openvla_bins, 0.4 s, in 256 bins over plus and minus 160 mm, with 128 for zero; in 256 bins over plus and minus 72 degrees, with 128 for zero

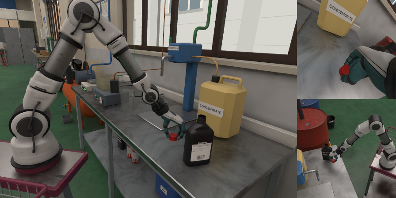R 115 170 844, -2 95 31, 100 -1 9, 31, tips 15 25 124, 20 71 125, 3 71 125, -13 66 122. Camera 508, 3 -95 -31

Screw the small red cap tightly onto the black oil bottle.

151 63 98 128 98 119 43 128 128 128 128 128 128 128 128 128 128 128 128
